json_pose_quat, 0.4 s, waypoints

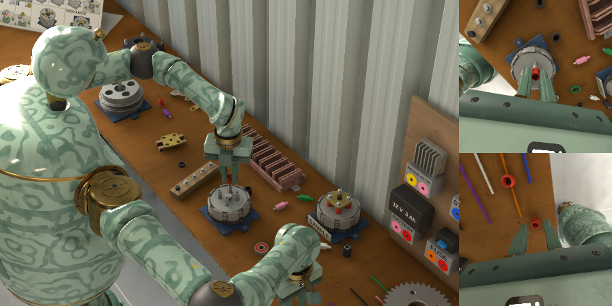R 364 -456 35, -1 1 -100, -100 0 1, 29. L 447 -88 108, 0 0 -100, 71 -71 0, 15. Base. Camera -287 -1234 1363, 41 64 -65, 82 -57 -4
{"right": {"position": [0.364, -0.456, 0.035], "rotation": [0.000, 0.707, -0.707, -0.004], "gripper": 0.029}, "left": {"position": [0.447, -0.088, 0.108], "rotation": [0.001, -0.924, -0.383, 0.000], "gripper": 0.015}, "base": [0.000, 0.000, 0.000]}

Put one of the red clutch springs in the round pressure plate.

{"right": {"position": [0.364, -0.456, 0.021]}, "left": {"position": [0.447, -0.088, 0.085], "rotation": [0.000, -0.924, -0.383, 0.000], "gripper": 0.010}}
